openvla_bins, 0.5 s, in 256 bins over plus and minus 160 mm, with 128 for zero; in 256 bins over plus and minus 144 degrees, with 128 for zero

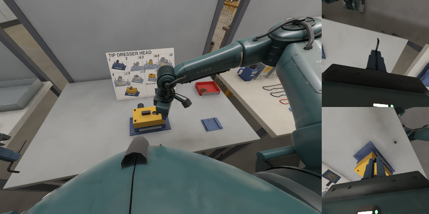R 17 42 502, 0 65 76, -27 73 -62, 9. L -459 153 329, 0 64 76, -98 14 -11, 4. Base. Head -10 50. Camera 1398, 0 -64 -77

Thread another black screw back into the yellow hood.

113 83 173 128 133 133 1 128 128 128 128 128 128 1 128 128 128 128 128
